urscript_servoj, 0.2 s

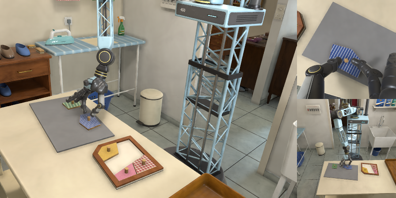R joints 29 78 20 103 12 -19 28, 710 -72 70, 39 11 -92, 36 -93 4, 26, tips 0 -26 176, 30 123 159, 0 23 178, -30 125 157. Torso joints 892. Camera 1191 1011 702, -56 -71 -43, -81 59 7
servoj([0.5063, 1.3597, 0.3543, 1.8027, 0.2152, -0.3266, 0.4915])
rq_move(212)
set_thumb([0.000, -0.026, 0.176])
set_index([0.030, 0.123, 0.159])
set_middle([0.000, 0.023, 0.178])
set_ring([-0.030, 0.125, 0.157])
set_torso([0.892])

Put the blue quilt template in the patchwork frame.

servoj([0.5107, 1.3930, 0.3536, 1.7764, 0.2036, -0.3302, 0.4875])
rq_move(211)
set_thumb([0.000, -0.027, 0.176])
set_index([0.030, 0.126, 0.156])
set_ring([-0.030, 0.124, 0.157])
